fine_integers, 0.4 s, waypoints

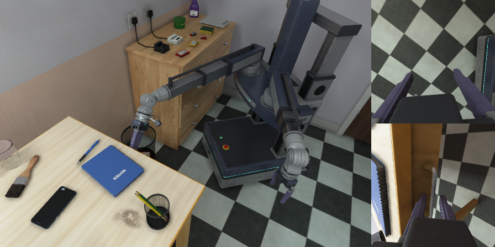R 839 314 696, 42 58 -70, -49 -51 -71, 24. L 244 622 624, 0 0 -100, 0 -100 0, 80. Camera 798 1034 1523, -20 -70 -69, -97 24 4
83852,31365,69570,-22099,8367,-2566,2448,24376,62238,62431,31396,-1,-7,8000

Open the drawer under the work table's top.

84916,32899,67625,-23215,8834,-1978,2448,24380,62241,62441,31406,-1,-4,8000
